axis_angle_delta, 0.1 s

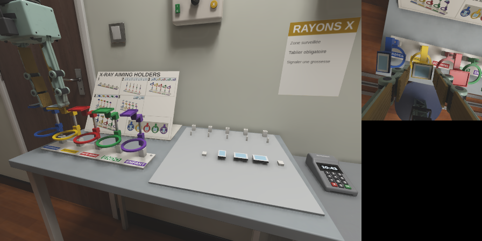R 492 131 195, 6 -4 -100, 9 -99 5, 54. Camera 135 -400 284, 90 30 -31, 31 -95 -1

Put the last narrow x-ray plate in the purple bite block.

position: 0.1 -0.5 0.9
